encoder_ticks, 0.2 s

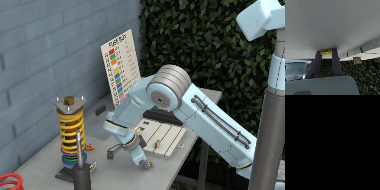R joints -53 46 -26 100 -23 68 115, 475 216 15, -9 -49 -87, 99 -17 -1, 27. Torso joints 395. Base. Camera -517 670 819, 82 -37 -44, -40 -91 1
1444,2571,1753,3180,1787,2825,3353,27,395,0,0,2048

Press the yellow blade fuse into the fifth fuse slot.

1442,2566,1751,3180,1783,2832,3349,0,395,0,0,2048
